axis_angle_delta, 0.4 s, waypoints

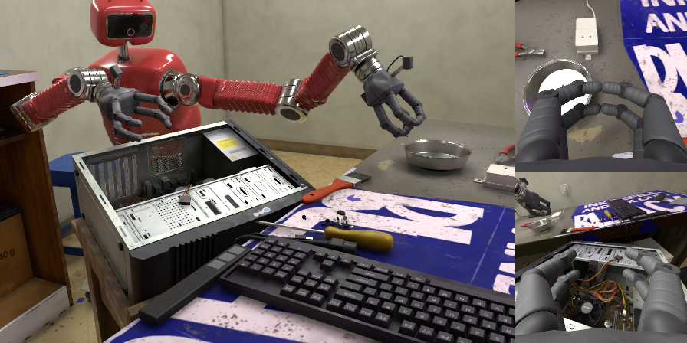R 584 411 867, 22 93 -31, 96 -27 -13, 70, tips 18 -43 146, 18 43 147, -18 43 147, -18 -43 147. L 393 951 850, 18 66 -73, 97 -26 0, 0, tips 18 7 130, 18 -6 130, -18 -8 131, -18 8 131. Camera 1417 1043 1104, -86 -39 -33, -41 91 -2

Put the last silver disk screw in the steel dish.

right position: 0.0 0.0 0.0; gripper: 7.1; thumb: 0.0 -0.1 0.1; index: 0.0 0.0 0.0; middle: 0.0 0.0 0.0; ring: 0.0 0.0 0.0
left position: -6.8 7.6 -1.8; rotation: 0.85 -0.16 0.50 3.3; thumb: 0.0 -0.1 0.0; index: 0.0 0.1 0.0; middle: 0.0 0.3 -0.1; ring: 0.0 -0.4 -0.2
